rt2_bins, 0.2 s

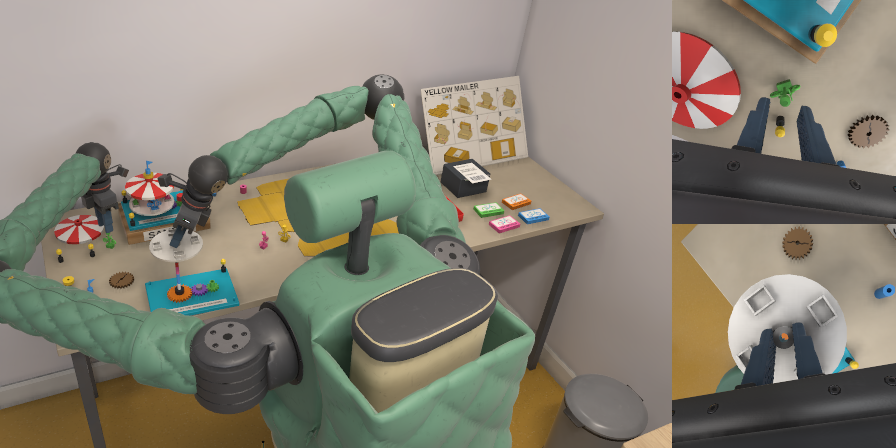R 604 132 193, 25 33 -91, 81 -59 0, 20. L 905 223 79, 0 -1 -100, -99 -16 0, 30. Camera -625 568 1155, 65 -49 -58, -56 -83 6

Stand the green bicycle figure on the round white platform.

0 129 130 119 128 128 128 253 128 128 128 128 128 128 185
